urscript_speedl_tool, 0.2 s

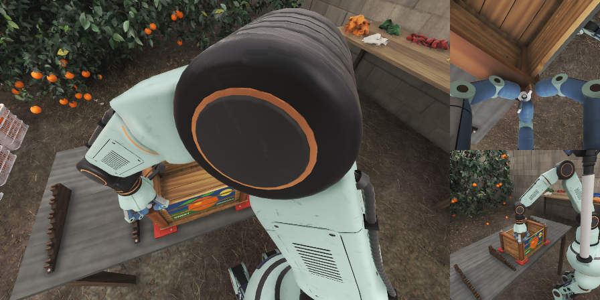R -232 539 197, 0 100 0, 43 0 -91, 18, tips 0 -15 133, 18 11 133, -12 8 133. Base. Head -18 52. Camera 721, 0 79 62, 100 0 0

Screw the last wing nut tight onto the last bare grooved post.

speedl(in_tool([0.001, -0.003, 0.005, 0.00, 0.01, 2.01]), a=5)
rq_move(245)
set_thumb([0.000, 0.019, -0.022])
set_index([-0.049, -0.035, -0.034])
set_middle([0.063, -0.035, -0.038])
set_base([0.000, 0.000, 0.00])
set_head([0.00, 0.00])
